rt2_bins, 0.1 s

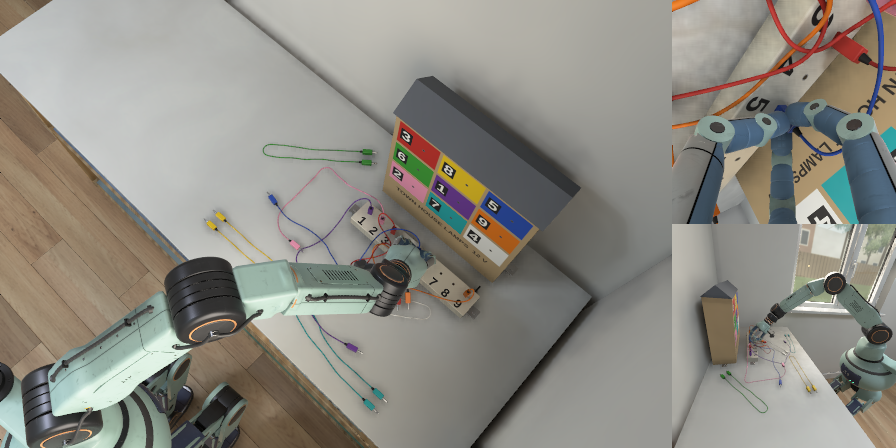R 610 -329 47, 66 2 -75, 75 3 66, 1, tips 0 -3 142, 11 4 145, -10 4 145. Base. Camera 143 -432 1284, 31 21 -92, 58 -81 1

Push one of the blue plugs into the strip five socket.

0 127 128 129 128 128 128 253 128 128 128 128 129 128 128 128 128 128 128 128
